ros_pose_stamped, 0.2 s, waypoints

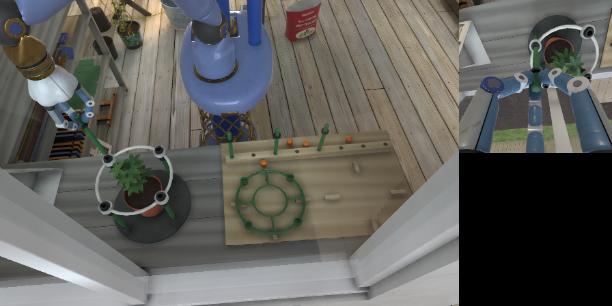R 455 -301 354, 0 0 -100, 63 78 0, 6, tips 0 -10 146, 11 6 146, -10 5 146. Base. Camera 920 60 887, -54 -3 -84, 5 100 -7
pose: {position: {x: 0.4545, y: -0.3015, z: 0.3542}, orientation: {x: -0.334, y: -0.942, z: 0.000, w: 0.001}}
gripper: {position: 0.0063}
thumb: {thumb_x: 0.0000, thumb_y: -0.0104, thumb_z: 0.1464}
index: {index_x: 0.0106, index_y: 0.0059, index_z: 0.1462}
middle: {middle_x: -0.0097, middle_y: 0.0049, middle_z: 0.1463}
base: {forward: 0.0000, left: 0.0000, turn_left: 0.000}

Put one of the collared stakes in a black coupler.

pose: {position: {x: 0.4549, y: -0.3021, z: 0.3509}, orientation: {x: -0.334, y: -0.942, z: 0.001, w: 0.001}}
gripper: {position: 0.0000}
thumb: {thumb_x: 0.0000, thumb_y: -0.0004, thumb_z: 0.1409}
index: {index_x: -0.0025, index_y: -0.0013, index_z: 0.1383}
middle: {middle_x: 0.0026, middle_y: -0.0036, middle_z: 0.1383}
base: {forward: 0.0001, left: -0.0001, turn_left: 0.000}
